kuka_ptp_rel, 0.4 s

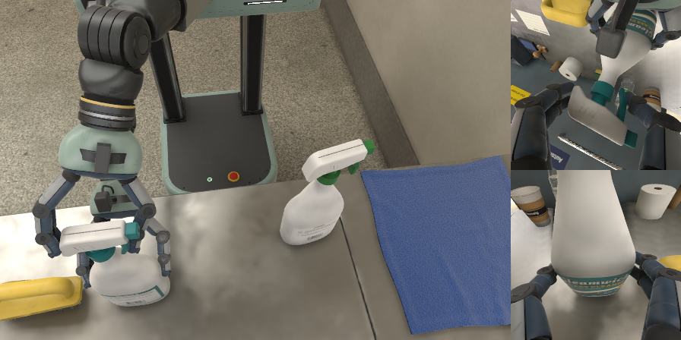R joints 0 82 99 -3 -22 93, 775 -178 84, 87 -2 -50, -3 -100 0, 97, tips 0 -60 145, 12 54 147, -12 54 147. L joints -26 101 223 -3 -54 -56, 778 -181 230, 66 -29 -69, 2 93 -36, 71, tips 0 49 146, 12 -38 147, -12 -40 146. Torso joints 673. Camera 970 -19 677, -51 10 -85, 15 99 3

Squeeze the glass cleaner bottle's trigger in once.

R: GRIP(82.0)
L: GRIP(99.9)
L: SET_thumb({thumb_x 0.0, thumb_y 24.4, thumb_z -0.7})
L: SET_index({index_x 0.0, index_y -29.7, index_z -0.6})
L: SET_middle({middle_x 0.0, middle_y -29.4, middle_z -0.7})
